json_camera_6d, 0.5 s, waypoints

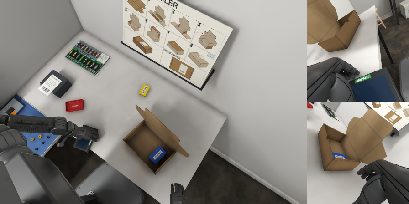R 86 416 890, 2 20 98, 8 -98 20, 78, tips 12 -6 105, 18 85 106, 3 85 105, -11 85 102, -24 84 88. L -351 205 1094, -4 45 89, -100 -3 -2, 81, tips -2 17 98, 17 -79 107, 3 -79 105, -11 -83 102, -24 -83 89. Base. Camera 1112, 0 -37 -93
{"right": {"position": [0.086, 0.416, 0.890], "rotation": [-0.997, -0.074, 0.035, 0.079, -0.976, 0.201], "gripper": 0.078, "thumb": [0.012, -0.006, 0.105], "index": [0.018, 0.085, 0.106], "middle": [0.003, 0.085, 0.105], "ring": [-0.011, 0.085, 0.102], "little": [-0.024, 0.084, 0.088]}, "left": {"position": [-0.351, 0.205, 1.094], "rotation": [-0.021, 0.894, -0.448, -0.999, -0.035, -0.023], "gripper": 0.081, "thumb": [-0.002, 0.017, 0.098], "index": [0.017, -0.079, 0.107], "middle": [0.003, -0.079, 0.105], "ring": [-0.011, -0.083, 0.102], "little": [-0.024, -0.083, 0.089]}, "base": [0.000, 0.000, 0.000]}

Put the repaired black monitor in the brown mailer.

{"right": {"position": [0.086, 0.416, 0.890], "rotation": [-0.997, -0.074, 0.035, 0.079, -0.976, 0.201], "gripper": 0.077, "thumb": [0.013, -0.006, 0.105], "index": [0.018, 0.084, 0.106], "middle": [0.003, 0.085, 0.105], "ring": [-0.011, 0.085, 0.102], "little": [-0.024, 0.084, 0.088]}, "left": {"position": [-0.347, 0.225, 1.092], "rotation": [0.101, 0.880, -0.464, -0.995, 0.095, -0.037], "gripper": 0.067, "thumb": [0.012, -0.004, 0.106], "index": [0.017, -0.079, 0.107], "middle": [0.003, -0.078, 0.105], "ring": [-0.011, -0.083, 0.102], "little": [-0.023, -0.083, 0.088]}, "base": [0.000, 0.000, 0.000]}
